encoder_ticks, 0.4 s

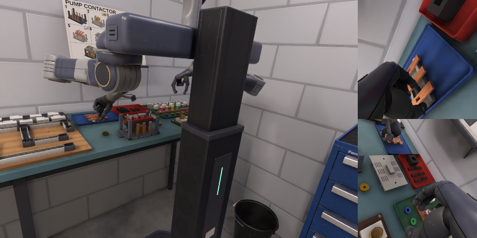R joints 89 83 -69 113 100 -76 -12, 400 -305 181, 0 0 -100, 82 58 0, 37, tips 15 21 124, 24 73 126, 6 73 125, -10 40 66, -22 39 59. L joints 16 85 -105 84 43 -84 68, 563 101 24, 1 42 -91, -100 3 0, 10, tips 14 -29 124, 15 -66 126, 7 -43 74, -10 -40 66, -22 -39 60. Torso joints 539. Base. Camera -472 450 390, 71 -63 -31, -63 -77 9
3064,2993,1268,3332,3183,1181,1910,37,15,21,124,24,73,126,6,73,125,-10,40,66,-22,39,59,2229,3015,852,3007,2533,1098,2824,10,14,-29,124,15,-66,126,7,-43,74,-10,-40,66,-22,-39,60,539,0,0,2048

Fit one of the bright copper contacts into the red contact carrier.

3064,2993,1268,3332,3183,1181,1910,38,15,20,125,24,73,126,6,73,125,-10,40,66,-22,39,59,2230,3015,852,3008,2532,1098,2825,0,15,-36,124,16,-56,125,6,-43,75,-10,-40,66,-21,-39,60,539,0,0,2048
